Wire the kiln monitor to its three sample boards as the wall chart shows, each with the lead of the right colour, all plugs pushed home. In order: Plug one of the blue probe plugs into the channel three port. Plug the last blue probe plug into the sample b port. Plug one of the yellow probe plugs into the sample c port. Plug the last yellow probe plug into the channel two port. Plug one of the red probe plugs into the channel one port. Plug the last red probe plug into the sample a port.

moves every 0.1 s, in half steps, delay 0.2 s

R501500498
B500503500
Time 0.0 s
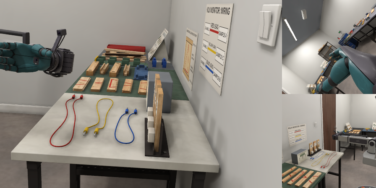C516 R430529434532483407406489469093t515490622i521603619m504605623r487605619l472601598e416543495

B502510500
B503520500
B505530500
B506539500
B507547500
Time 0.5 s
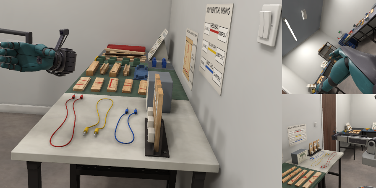C516 R432529438532483407406489469093t515490622i521603619m504605623r487605619l472601598e418543499

B508554500
B510561500
B510566500
B511570500
B511571499
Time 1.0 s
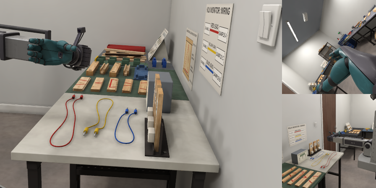C516 R441529465532483407406489469093t515490622i521603619m504605623r487605619l472601598e426543523

B511571499
B510568500
B510564500
B509560500
B508555500
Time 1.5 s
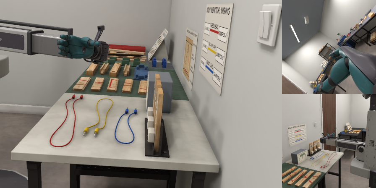C516 R453529500532482407406489469093t515490622i521603619m504605623r487605619l472601598e438543558

B507547500
B506539500
B505529500
B503519500
hold
